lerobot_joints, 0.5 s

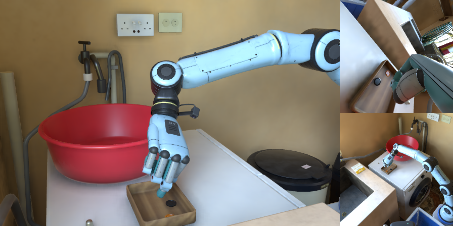R joints -84 22 27 56 43 68 -119, 206 783 58, -1 34 -94, -100 -3 0, 0, tips 33 56 100, 20 59 149, 7 52 95, -12 48 86, -28 46 78. Camera -375 979 422, 90 -33 -29, -35 -94 1
{"j1.pos": -83.6, "j2.pos": 21.7, "j3.pos": 26.7, "j4.pos": 56.2, "j5.pos": 43.2, "j6.pos": 68.4, "j7.pos": -119.0, "grip.pos": 0, "thumb_x.pos": 33.2, "thumb_y.pos": 56.0, "thumb_z.pos": 100.5, "index_x.pos": 20.1, "index_y.pos": 59.3, "index_z.pos": 148.9, "middle_x.pos": 7.2, "middle_y.pos": 51.7, "middle_z.pos": 94.5, "ring_x.pos": -12.2, "ring_y.pos": 47.6, "ring_z.pos": 85.8, "little_x.pos": -27.9, "little_y.pos": 45.7, "little_z.pos": 78.4}

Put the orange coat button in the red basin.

{"j1.pos": -84.1, "j2.pos": 19.3, "j3.pos": 28.0, "j4.pos": 58.7, "j5.pos": 45.0, "j6.pos": 64.0, "j7.pos": -116.0, "grip.pos": 0, "thumb_x.pos": 25.5, "thumb_y.pos": 51.8, "thumb_z.pos": 95.8, "index_x.pos": 20.3, "index_y.pos": 56.9, "index_z.pos": 148.5, "middle_x.pos": 7.2, "middle_y.pos": 51.7, "middle_z.pos": 88.5, "ring_x.pos": -12.2, "ring_y.pos": 47.6, "ring_z.pos": 78.8, "little_x.pos": -26.0, "little_y.pos": 45.6, "little_z.pos": 72.1}
